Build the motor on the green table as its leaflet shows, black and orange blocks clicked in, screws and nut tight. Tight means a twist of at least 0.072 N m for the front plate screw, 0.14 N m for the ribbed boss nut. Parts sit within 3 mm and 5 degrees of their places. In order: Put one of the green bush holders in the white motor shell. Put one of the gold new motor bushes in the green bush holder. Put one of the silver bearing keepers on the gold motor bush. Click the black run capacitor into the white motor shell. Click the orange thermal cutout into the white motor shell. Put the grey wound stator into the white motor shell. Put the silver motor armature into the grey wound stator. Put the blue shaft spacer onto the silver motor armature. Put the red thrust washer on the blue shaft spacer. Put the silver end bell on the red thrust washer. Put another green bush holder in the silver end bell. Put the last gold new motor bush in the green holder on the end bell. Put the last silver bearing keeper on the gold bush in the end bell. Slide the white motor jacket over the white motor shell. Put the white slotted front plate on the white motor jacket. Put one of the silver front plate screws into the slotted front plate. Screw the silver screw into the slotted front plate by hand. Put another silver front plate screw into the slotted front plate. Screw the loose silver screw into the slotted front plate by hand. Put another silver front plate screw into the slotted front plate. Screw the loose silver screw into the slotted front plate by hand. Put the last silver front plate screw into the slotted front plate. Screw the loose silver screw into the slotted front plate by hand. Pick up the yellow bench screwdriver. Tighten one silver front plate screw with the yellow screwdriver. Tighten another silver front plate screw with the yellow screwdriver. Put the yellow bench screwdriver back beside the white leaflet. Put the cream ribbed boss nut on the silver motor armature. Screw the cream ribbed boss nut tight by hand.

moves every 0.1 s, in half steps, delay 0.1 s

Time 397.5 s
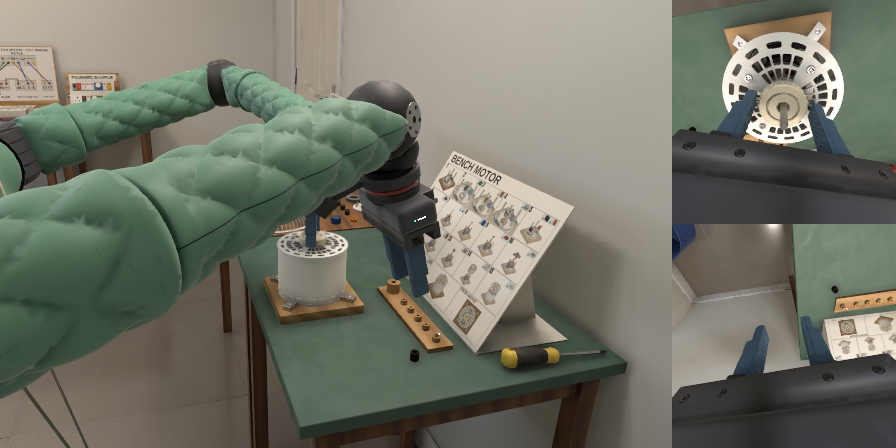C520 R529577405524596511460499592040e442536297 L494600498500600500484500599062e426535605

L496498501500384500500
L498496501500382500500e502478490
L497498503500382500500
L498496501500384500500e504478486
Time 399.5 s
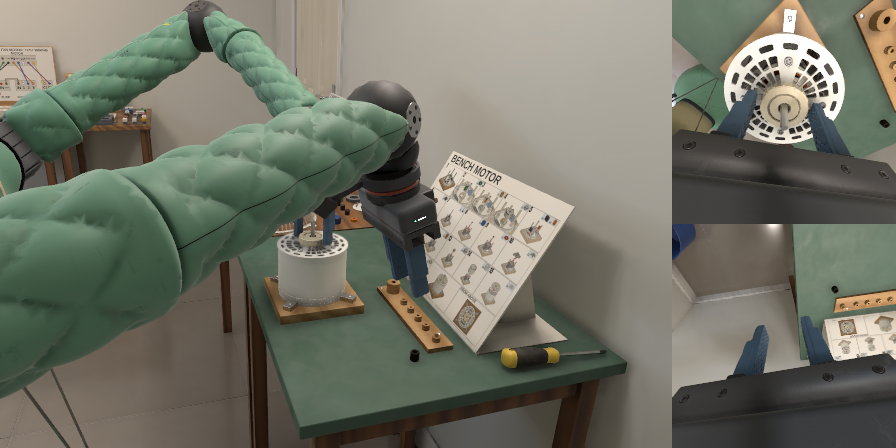C520 R529577405524596511460499592040e442536297 L493600498500600500592500461062e419499591

L497498503500382500500
L498496501500406500500e503466463
L498496501500454500500
hold
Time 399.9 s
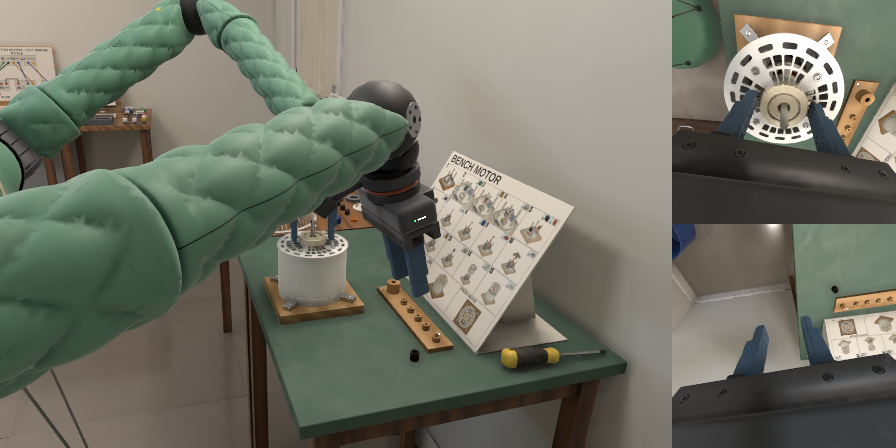C520 R529577405524596511460499592040e442536297 L493600498500600500597500523062e417491585

L497498503
L497498503500502500460
L497498503500500500460
L497496500499500498460
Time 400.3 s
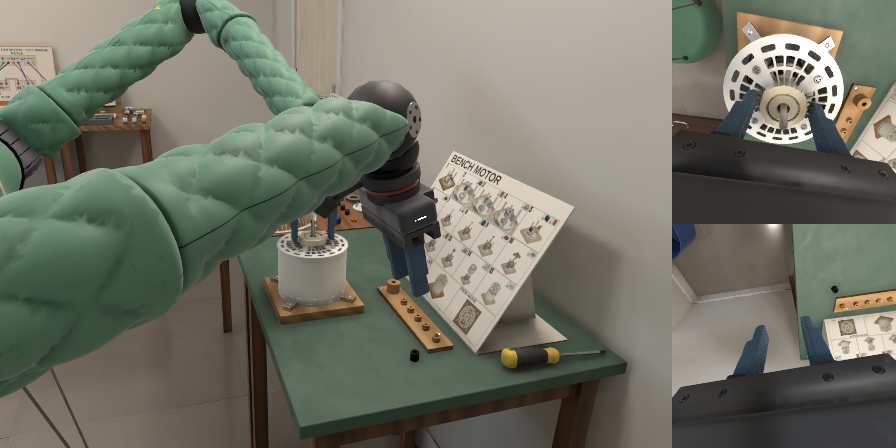C520 R529577405524596511460499592040e442536297 L493600499499600500597501523053e417491585

L498496501499500498460
L498496501500500500490
L498496501502500499490
L497496500500526497490
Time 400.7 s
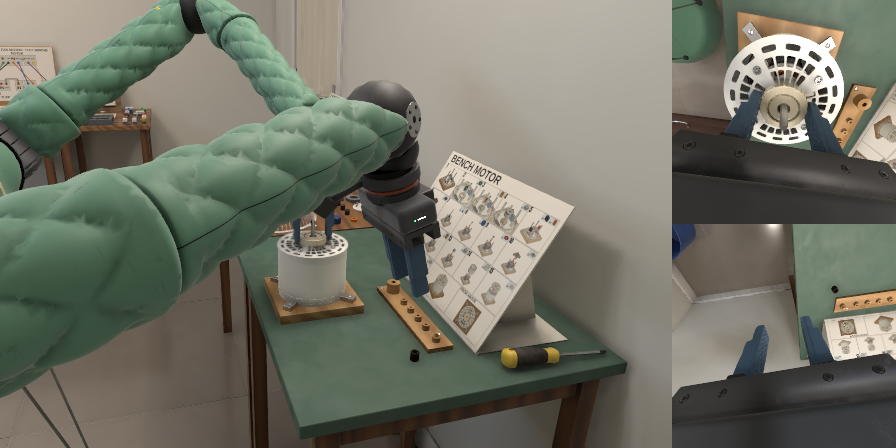C520 R529577405524596511460499592040e442536297 L493600499500600500597500524052e417491585

L497496500499570498500e519542518
L497496500499604498500
L497496500499616498500e522558528
L497496500499618498500
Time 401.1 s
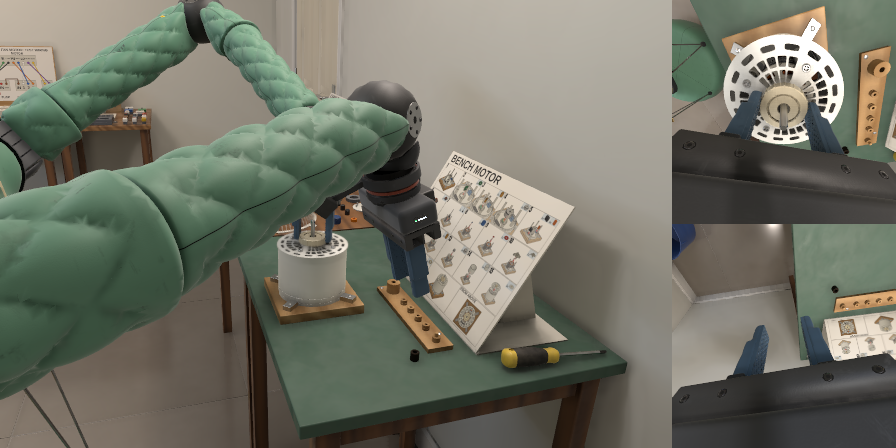C520 R529577405524596511460499592040e442536297 L494600499500600500592500462052e419499591

L497496500500616500500e521556521
L496496501500616500500e520554520
L496496501500618500500
L496496501500616500500e519550515
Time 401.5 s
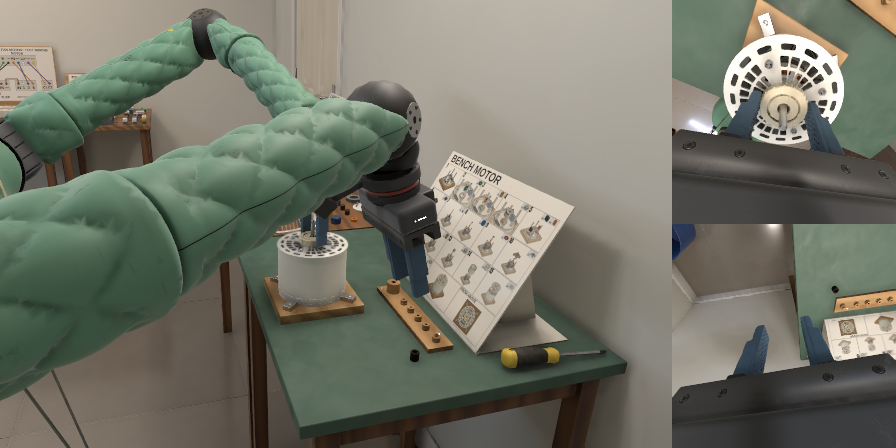C520 R529577405524596511460499592040e442536297 L494601498500600501534501406052e421509596

L494496502498618501500
L494496502498616501500e516546512
L494496502500618500500
L495496504500616500500e515542508
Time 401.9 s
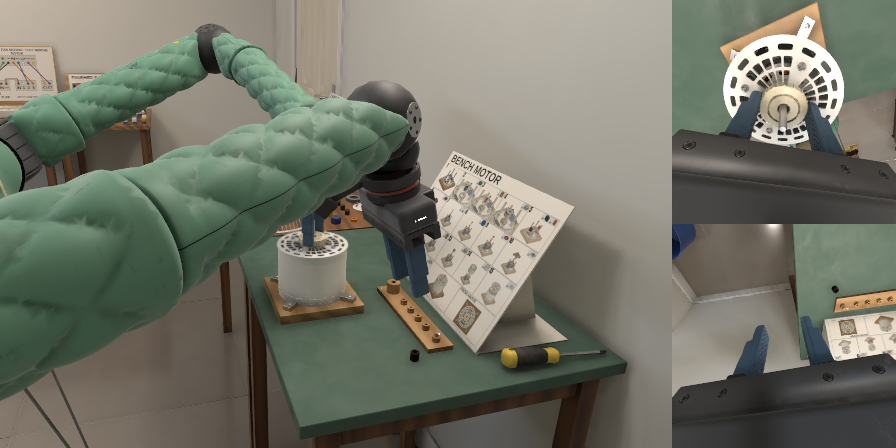C520 R529577405524596511460499592040e442536297 L494601498501600500453501412052e423517600

L495496504501614502500
L494496505501618502500e515542505
L495496507501616502500e514538504
L495496507501616502500e514534501
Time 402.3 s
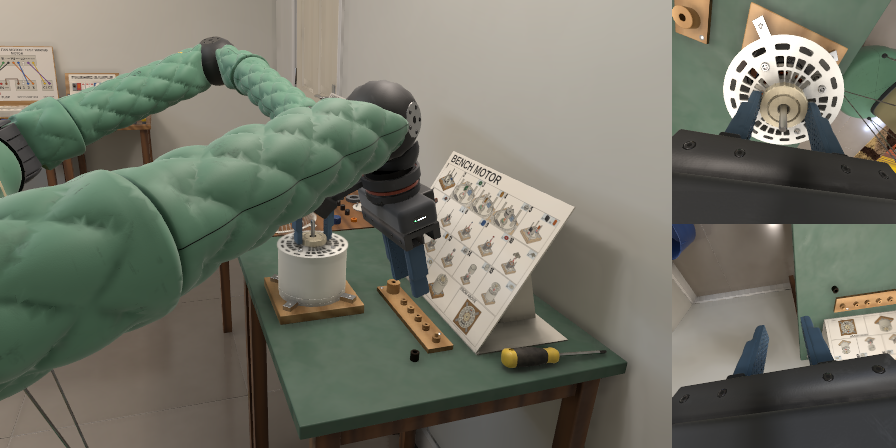C520 R529577405524596511460499592040e442536297 L494601498500600500403500474052e424524602

L497496505501618502500e514536501
L498496507503616500500
L498496507502618499500e513536502
L498496507500616500500
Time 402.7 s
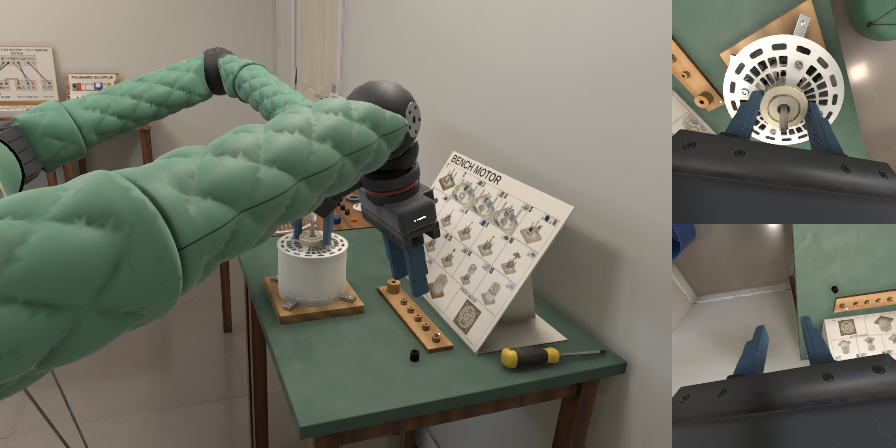C520 R529577405524596511460499592040e442536297 L493601498500600499417501555052e425530604

L500496506502616499500e513528497
L500496506502614499500
L500496506502618499500e511528498
L501496504502616499500
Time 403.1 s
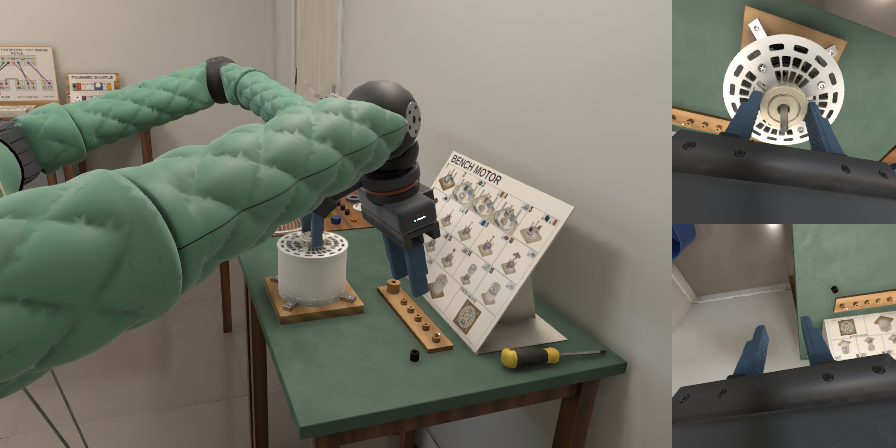C520 R529577405524596511460499592040e442536297 L493601498500600499484500599052e426536605

L501496504502616499500e512522495
L501496504502616499500
L500496503500618497500e510526496
L500496503500592497500
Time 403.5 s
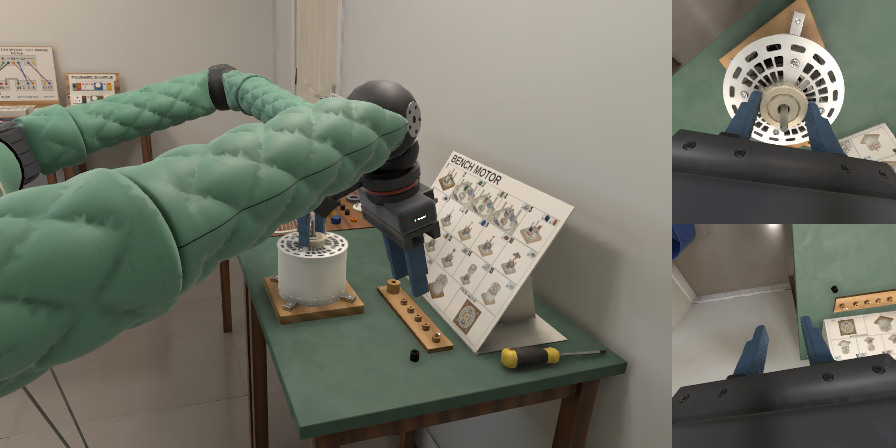C520 R529577405524596511460499592040e442536297 L493601498500600500562500578052e427540606

L500496503502548499500
hold
L500496500499502498500
hold
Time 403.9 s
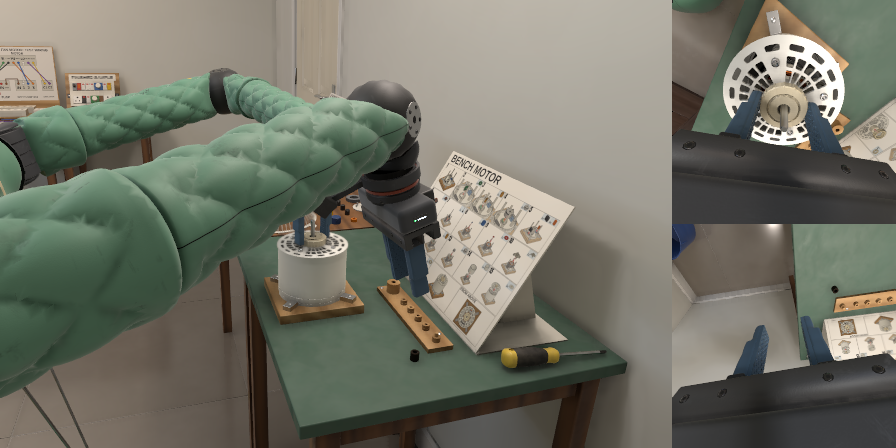C520 R529577405524596511460499592040e442536297 L493601498499600500577500563052e427541606

hold
L498496501502500499510
hold
hold
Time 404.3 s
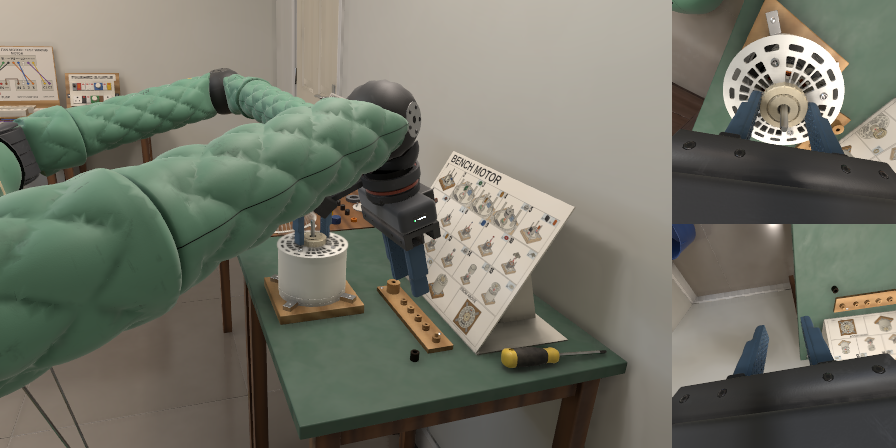C520 R529577405524596511460499592040e442536297 L493601498499600500578500563053e427541606

hold
L498498501499500498500
hold
L498498501500474500500e506496492
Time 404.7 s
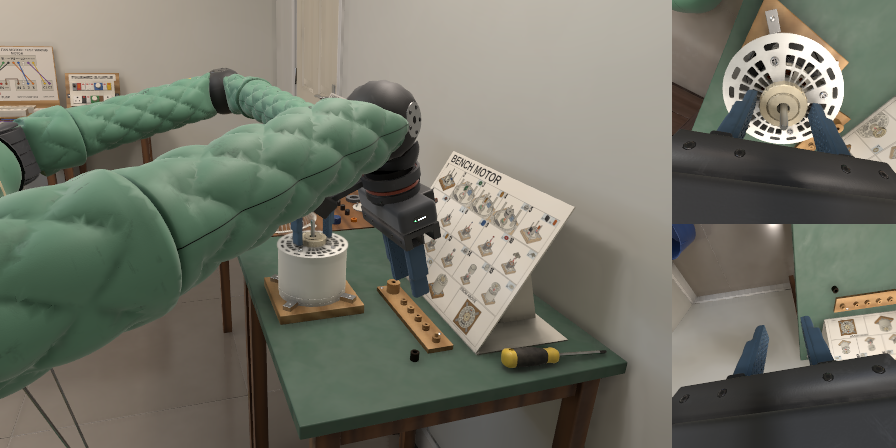C520 R529577405524596511460499592040e442536297 L493601498500600500578500563062e427541606

L497496500500430500500
L497496500500398500500e503486492
L497496503500384500500
L497496503500384500500e502482493
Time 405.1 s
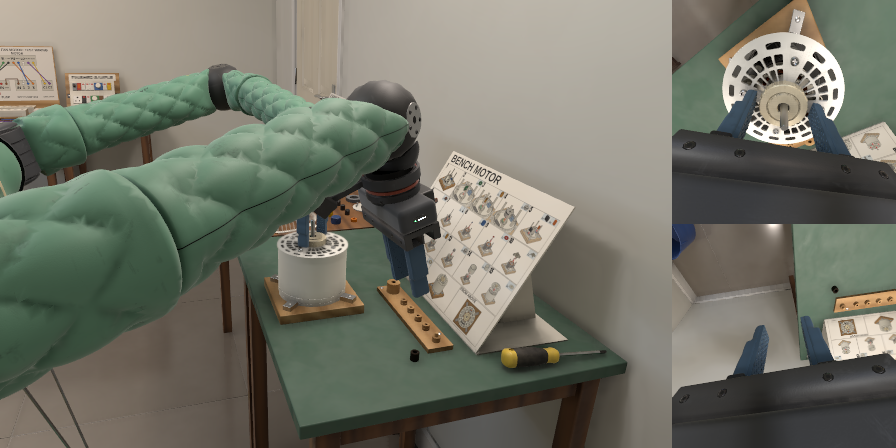C520 R529577405524596511460499592040e442536297 L493601498500600500526500597062e426538606

L497498503500384500500
L498496501500382500500e504480489
L497498500500382500500
L497496500502384499500e504480489
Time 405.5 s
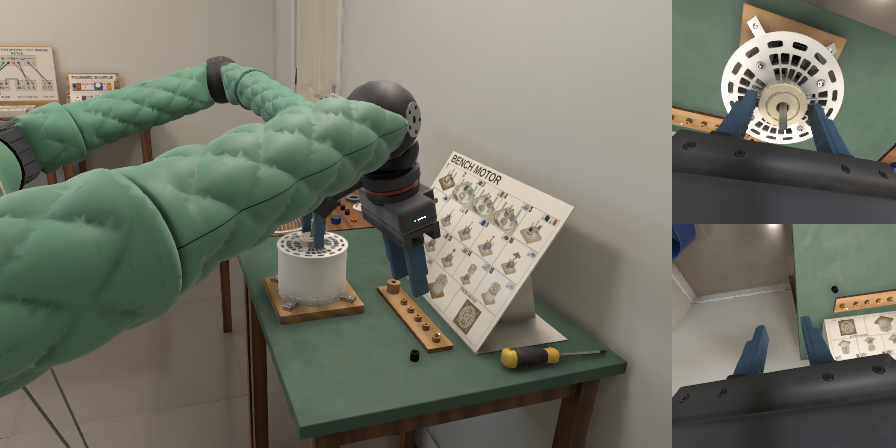C520 R529577405524596511460499592040e442536297 L493601498500600500445500584062e426533605

L497496503502386499500e502480490
L498496501499386498500e502478487
L498498501499384498500
L498496501500384500500e504478486
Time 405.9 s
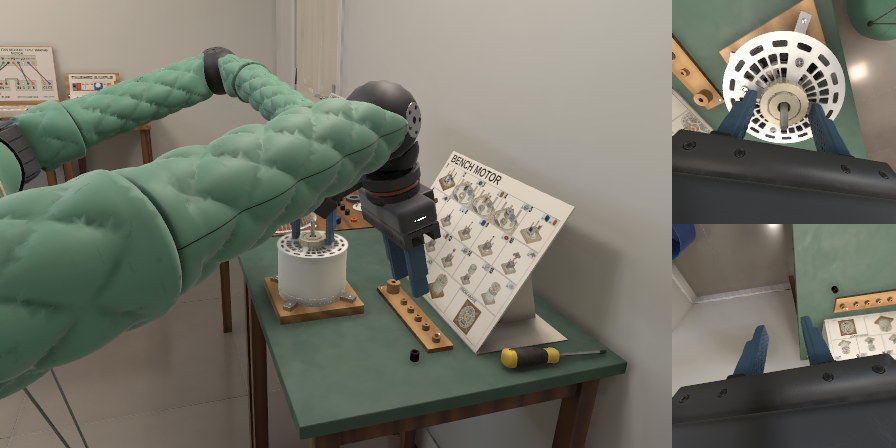C520 R529577405524596511460499592040e442536297 L494601498501600500401501517062e425527603

L497498503498382501500
L497496503500384500500e502474485
L496498501500382500500
L497494500500386500500e504472480
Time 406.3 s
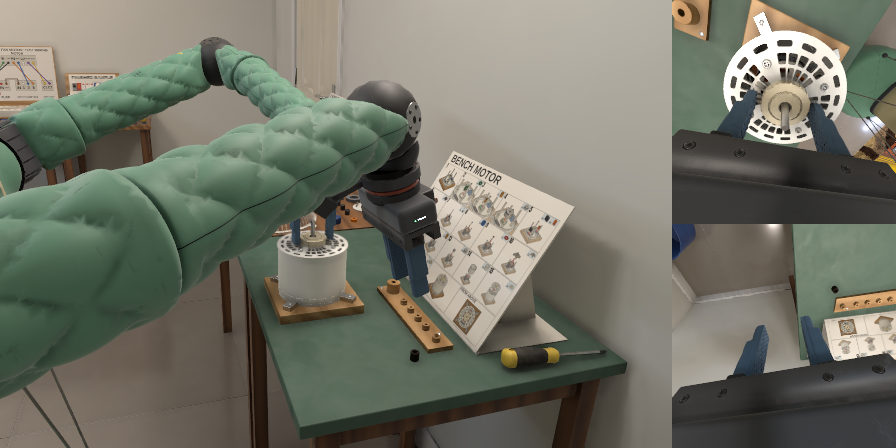C520 R529577405524596511460499592040e442536297 L493601499500600500421500438062e424521601

L497498500500384500500
L498496501500386500500e503474482
L497498503499384498500e501472480
L498496501499384498500e500468479
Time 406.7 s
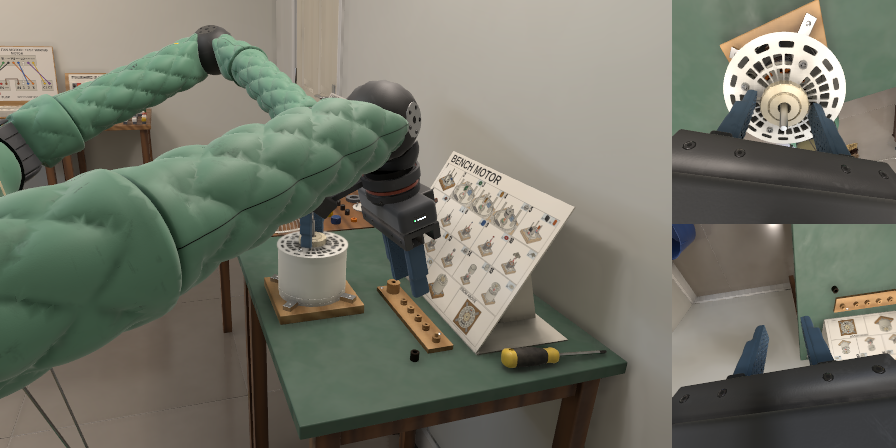C520 R529577405524596511460499592040e442536297 L493601498500600500493500400062e422514599

L497496500500382500500
L498496501500386500500e503468473
L497498503500386500500
L497496503499384498500e501462467
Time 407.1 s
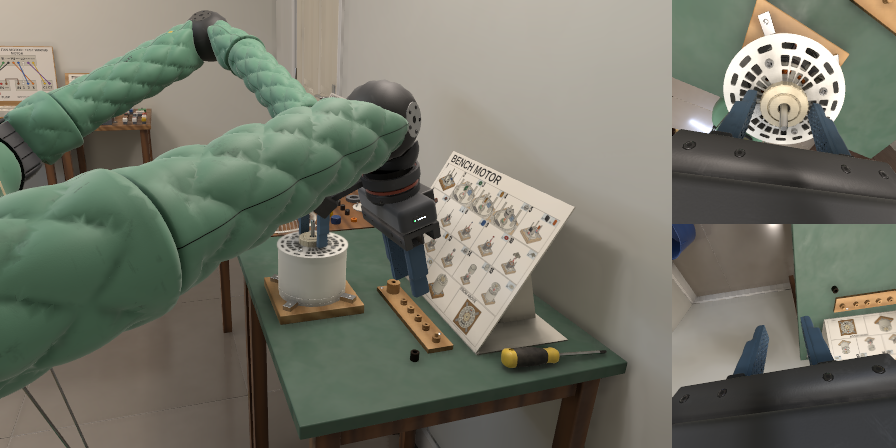C520 R529577405524596511460499592040e442536297 L493601498500600500569500427062e421505594

L497496500499382498500
L497496500500384500500e500460463
L497498503500384500500
L500496503500408500500e502468466
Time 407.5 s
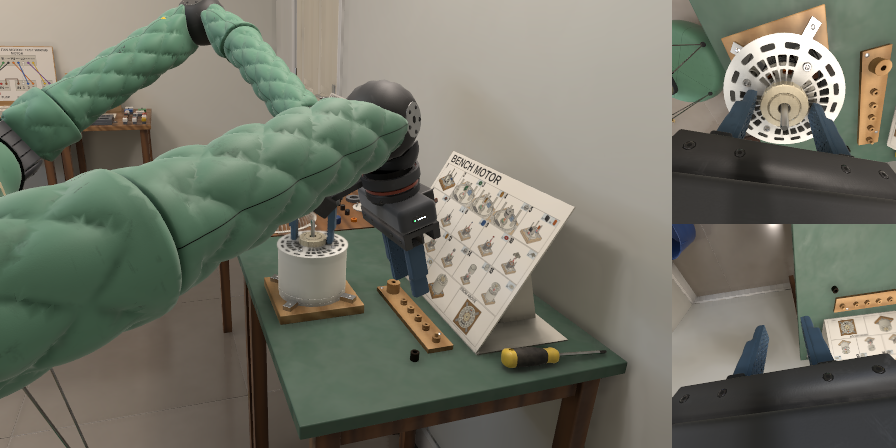C520 R529577405524596511460499592040e442536297 L493601498500600500600500503062e418495588

L498496501500454500500
hold
hold
L497498503499500498460
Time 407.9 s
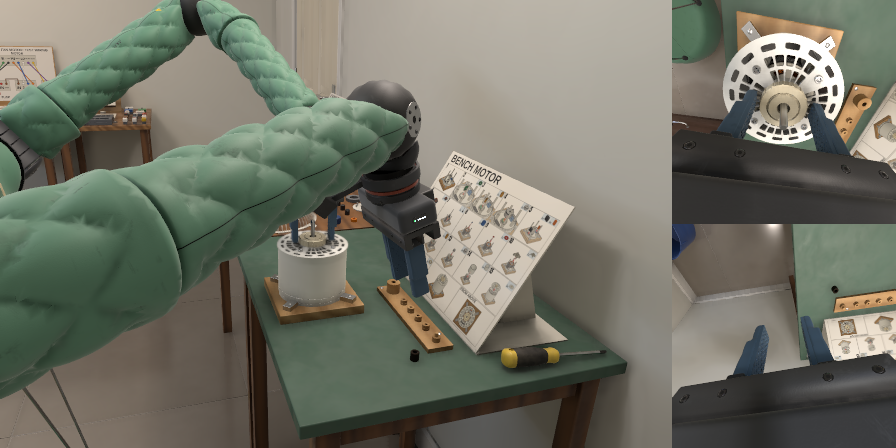C520 R529577405524596511460499592040e442536297 L494601498500600500597500523062e418492586

L496498501499500498460
L497496500500500500460
L498496501500500500490
L497496500500526500490
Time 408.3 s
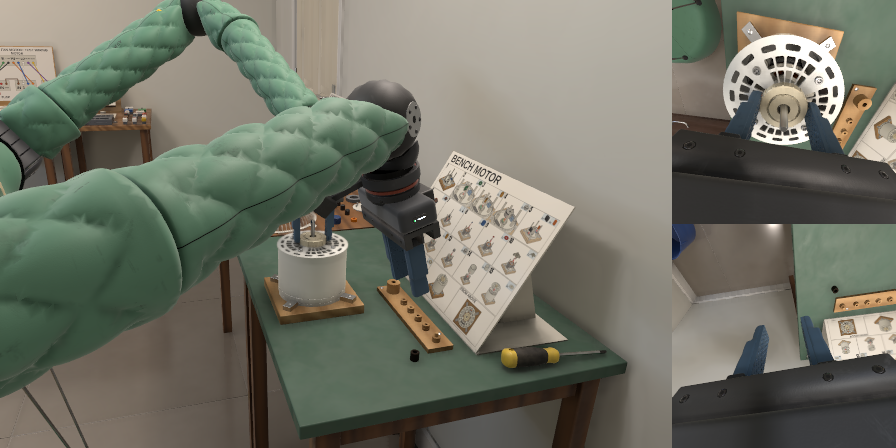C520 R529577405524596511460499592040e442536297 L493601499500600500597500524052e418493586

L498496501500570500490
L497496500500602500500e521554527
L497496500499612498500e521554524
L497496500499618498500
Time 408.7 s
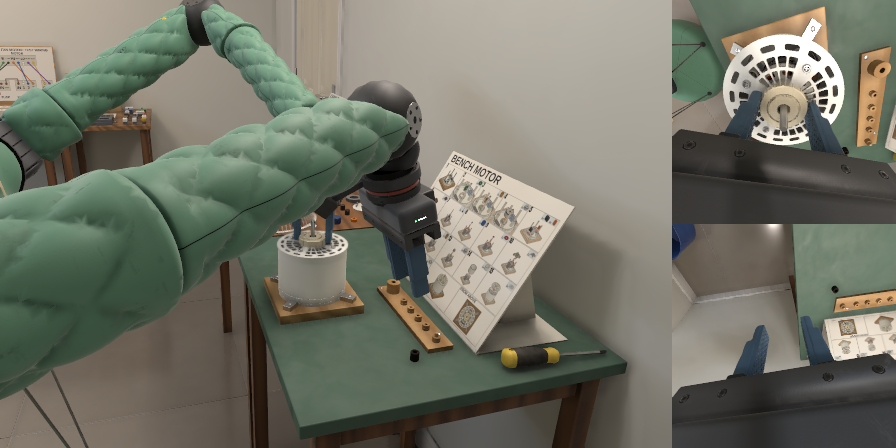C520 R529577405524596511460499592040e442536297 L494601499500600501593500464052e419500591

L497496500498618501500e521558524
L496496501498616501500
L496496501500616500500e517550517
L496496501500616500500e516546512
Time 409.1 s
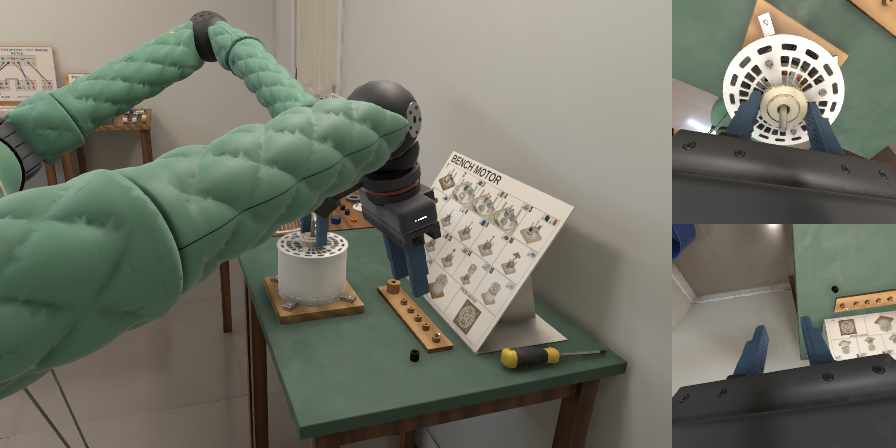C520 R529577405524596511460499592040e442536297 L494601498500600500536500407052e422510597

L494496502500618500500
L494496502500614500500e518546511
L494496502501616502500
L495496504501618502500e517542507
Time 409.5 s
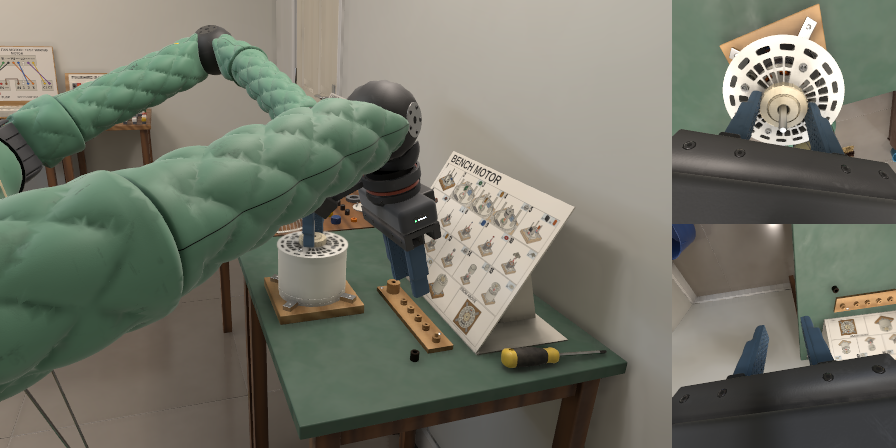C520 R529577405524596511460499592040e442536297 L494601498501600500455500411052e423517600

L495496504501614502500
L494496505501616502500e514538504
L495496507501618502500e514536504
L495496507501614502500e514534501
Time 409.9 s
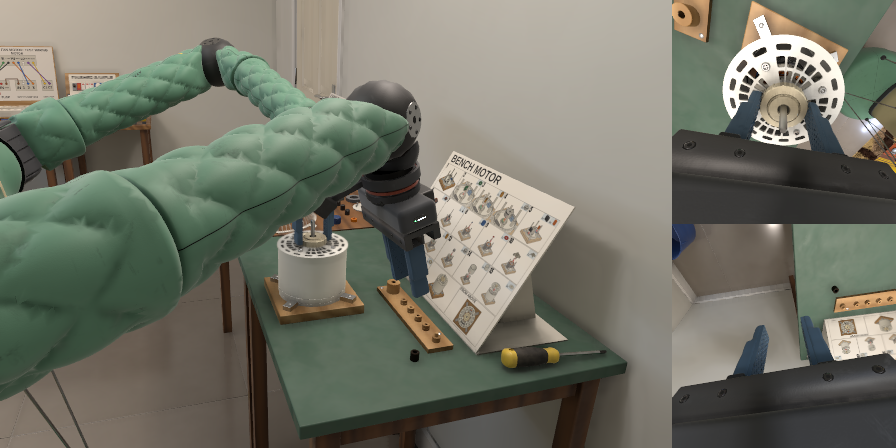C520 R529577405524596511460499592040e442536297 L494601498500600500404500472052e424524603

L497496505500616500500e514536501
L498496507502618499500
L498496507502616499500e513536502
L498496507502616499500e511530501
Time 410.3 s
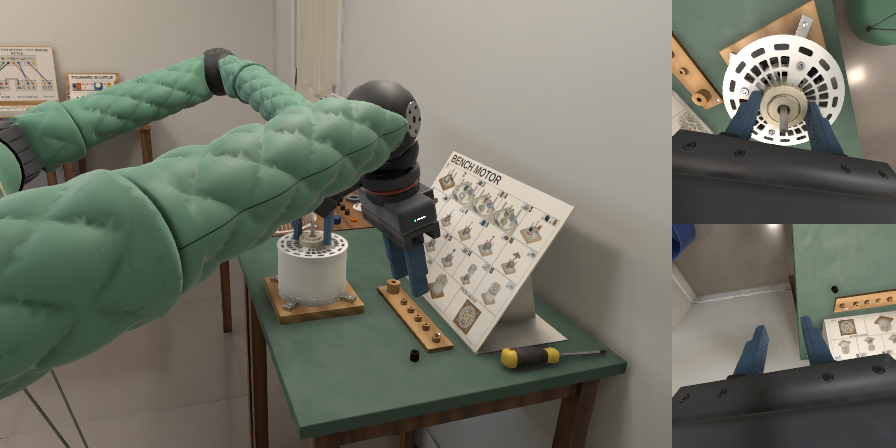C520 R529577405524596511460499592040e442536297 L493601498500600499414500552052e425531604

L500496506502616499500
L500496506502614499500e513530497
L500496506502614499500
L501496504502616499500e510526499
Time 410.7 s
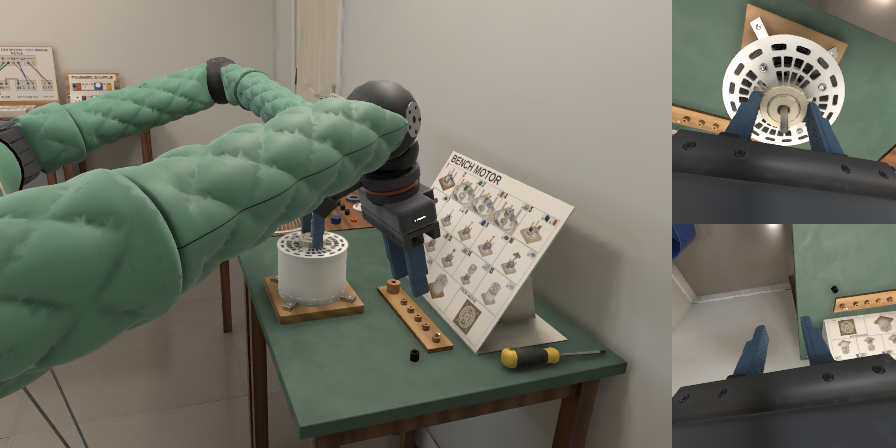C520 R529577405524596511460499592040e442536297 L493601498500600500480500598052e426536605

L501496504502614499500
L501496504500616497500e510524496
L500496503499616498500
L500496503502592499500e510518494
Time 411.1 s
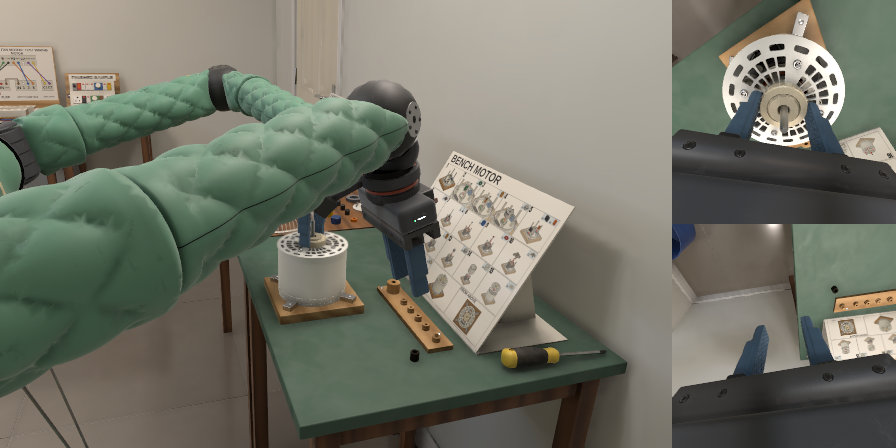C520 R529577405524596511460499592040e442536297 L493601498500600500558500581052e427540606

L500496503502548499500
hold
L500496500499502498500
hold
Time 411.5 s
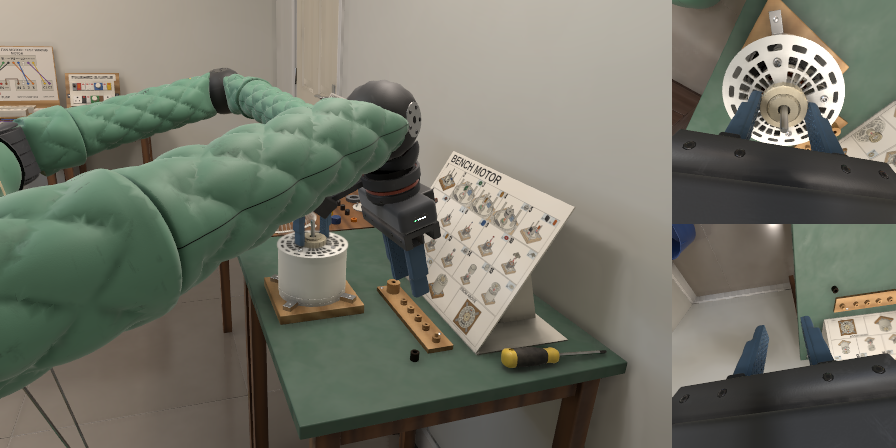C520 R529577405524596511460499592040e442536297 L493601498500600500574500567052e427541606

hold
L498496501499500498510
hold
hold
L498496501500498500500
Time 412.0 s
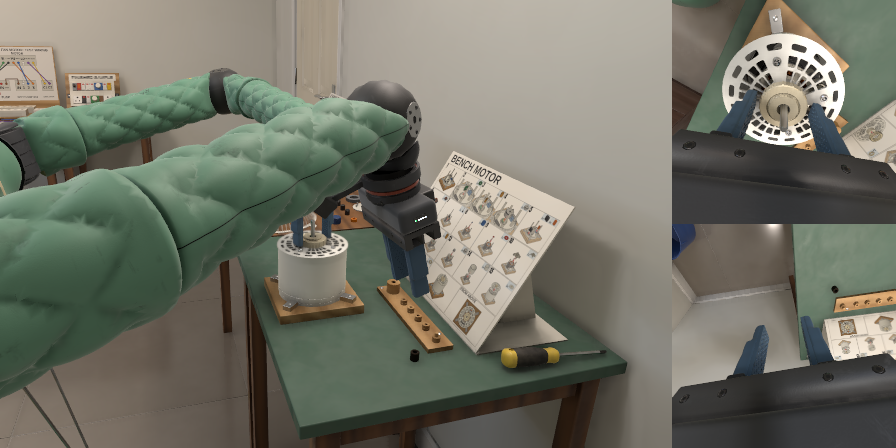C520 R529577405524596511460499592040e442536297 L493601498500600500575500567062e427541606

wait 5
L497498500
hold
hold
L498498501
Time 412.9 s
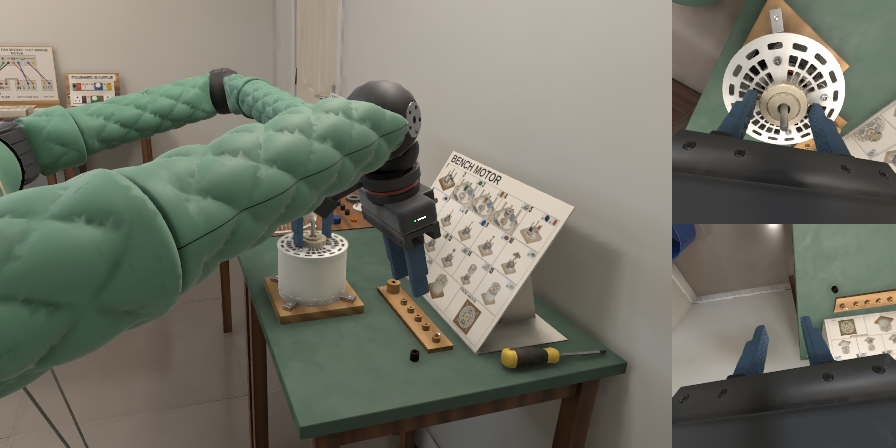C520 R529577405524596511460499592040e442536297 L494601498500600500574500567062e427541606

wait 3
L498498501500494500500
L498498501500456500500e506496492
L496496501500414500500
L496496501502392499500e503484492
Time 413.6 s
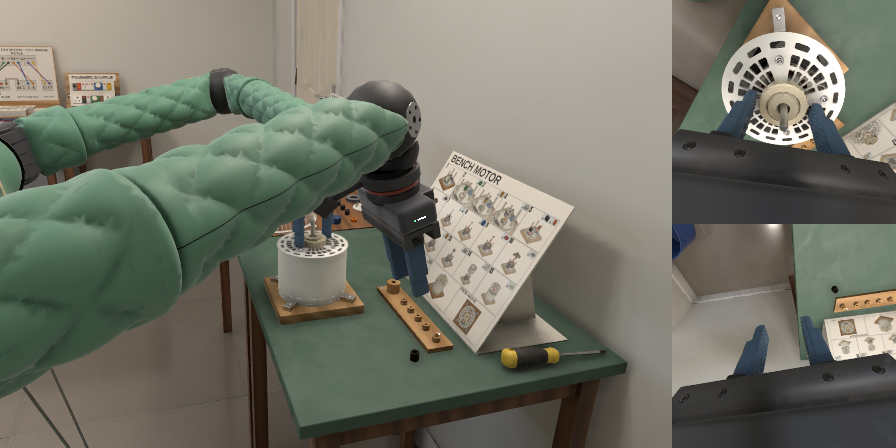C520 R529577405524596511460499592040e442536297 L494601498500600500559500581063e427539606

L496498501500386500500
L498496501499386498500e504482489
L498496501500386500500
L498496501500388500500e504480489
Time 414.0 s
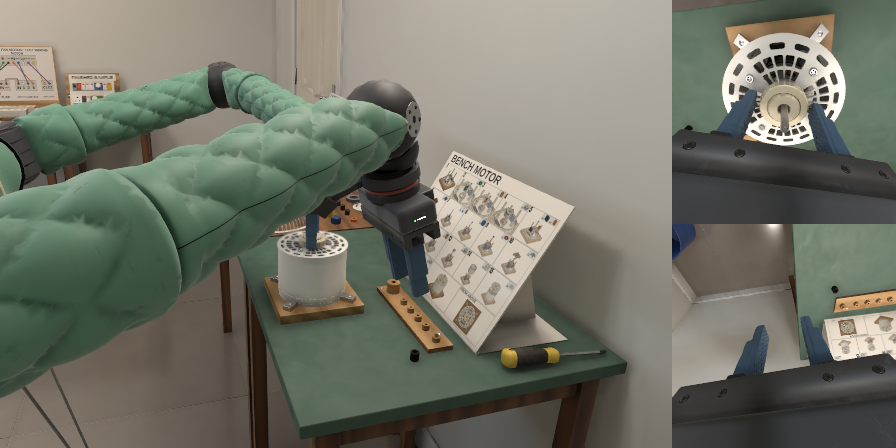C520 R529577405524596511460499592040e442536297 L493601498500600500481500598062e426535605

L497498500500388500500
L498496501500386500500e504482489
L497496503500388500500
L497496503500386500500e504478486
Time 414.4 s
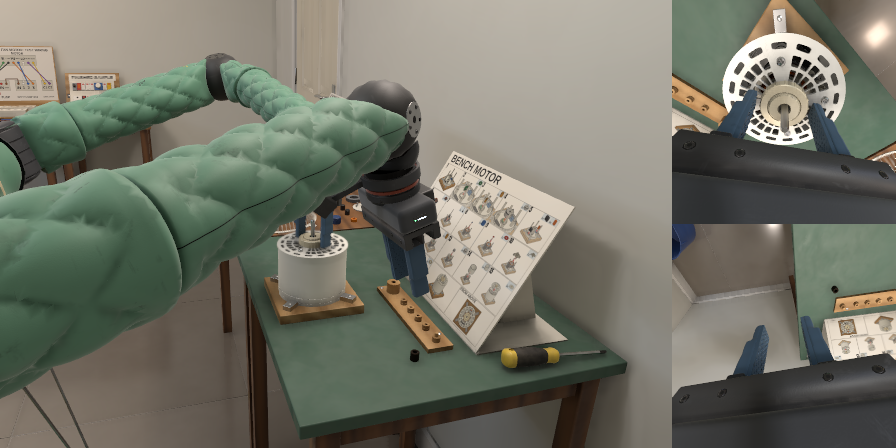C520 R529577405524596511460499592040e442536297 L494601498500600500416500555062e425530604

L497498503500384500500
L498496501500386500500e504476486
L498498501500388500500
L498494501500386500500e502476485
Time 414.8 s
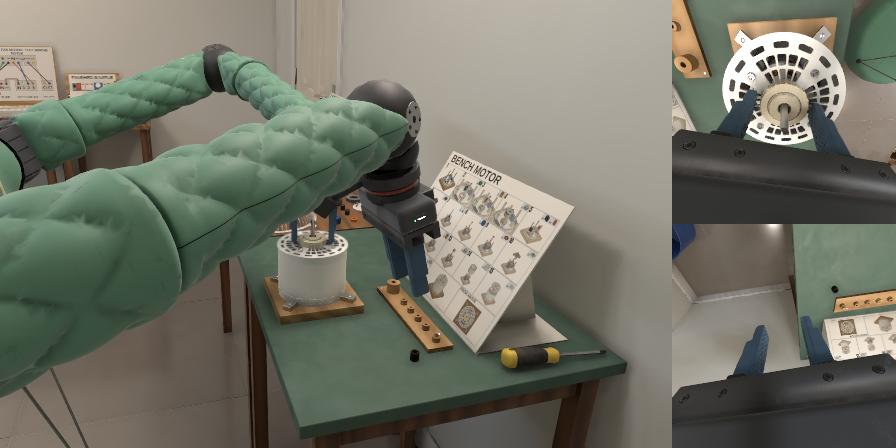C520 R529577405524596511460499592040e442536297 L494601498500600500403500476062e424524602

L496498501500388500500
L497496500500384500500e503474482
L497498500500384500500
L498496501500386500500e503470479
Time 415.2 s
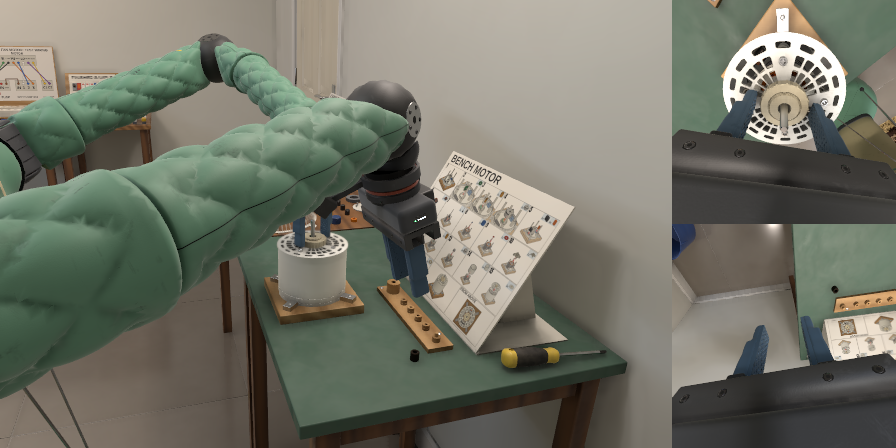C520 R529577405524596511460499592040e442536297 L494601498500600500450500413062e423518600

L497496503500386500500
L498496501500386497500e502468477
L496498501500386500500
L497496500500386500500e502468475
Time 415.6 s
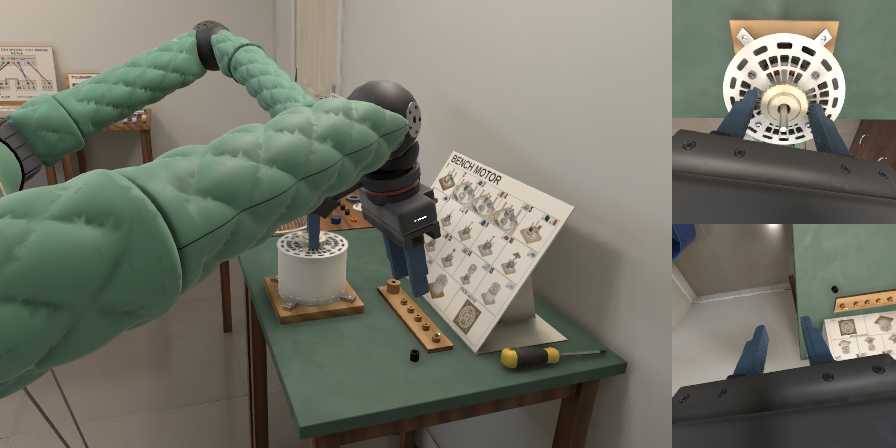C520 R529577405524596511460499592040e442536297 L494601498500600500529500404062e422510597

L498496501500392500500
L498494501499434498500e504480480
L497496503499474498500
L497498503
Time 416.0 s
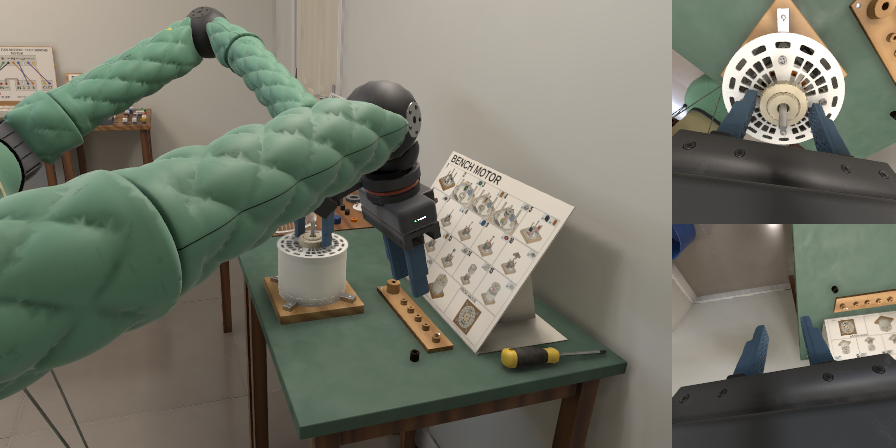C520 R529577405524596511460499592040e442536297 L494601498500600500579500438062e420504594

L497500503500500500460
L498498501500502500460
L497496500500502500460
L497496500500500500490
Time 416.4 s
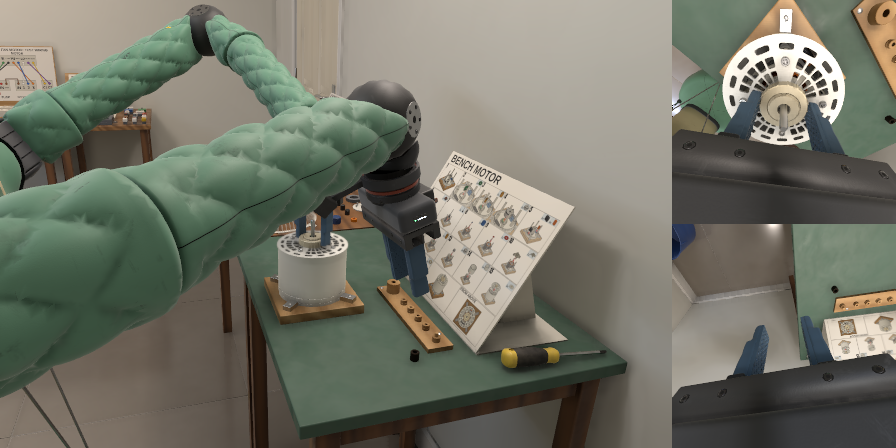C520 R529577405524596511460499592040e442536297 L494601498500600500579500439053e421504594

L497496500500508500490
L497496500500546500490
L497498500500588500500e518542511
L496498501500610500500
